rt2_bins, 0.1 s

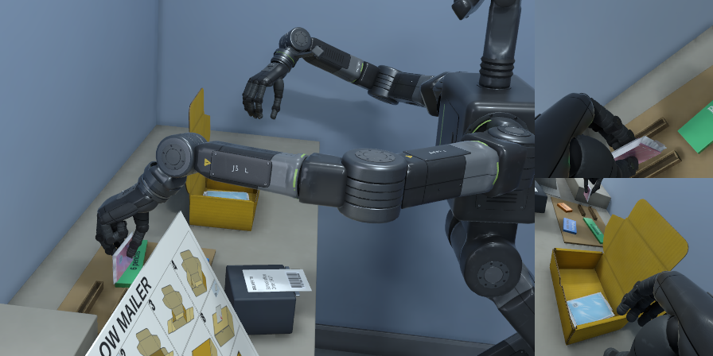R 491 -317 1023, -1 24 -97, 66 73 17, 39, tips 15 20 125, 21 74 125, 4 74 125, -12 75 121, -28 77 109. L 685 341 941, -1 -2 -100, -100 1 1, 3, tips 15 -35 124, 25 -52 126, 6 -55 125, -10 -42 56, -22 -42 51. Base. Camera 404 1346 1502, 4 -93 -37, -99 -7 8

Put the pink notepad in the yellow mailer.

0 128 128 128 128 128 128 150 128 128 128 128 128 128 128 128 128 128 128 128 128 128 128 120 124 129 123 130 139 255 128 128 128 128 128 128 128 128 128 128 128 128 128 128 128 128 128 128
